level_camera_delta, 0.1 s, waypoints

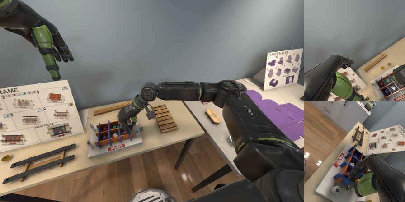R -113 459 308, -3 100 2, -96 -3 -27, 11, tips 15 34 124, 24 60 125, 6 60 126, -10 40 64, -21 40 58. L -244 126 281, 0 100 0, 29 0 -96, 96, tips 15 12 123, 21 -106 124, 4 -106 125, -13 -107 122, -28 -104 102. Base. Camera 550, 0 68 74, 100 0 0

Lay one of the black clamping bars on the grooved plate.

R538464522500500501500t500500500i500500500m500500500r500500501l500500502 L500500500500500500500 B500500500
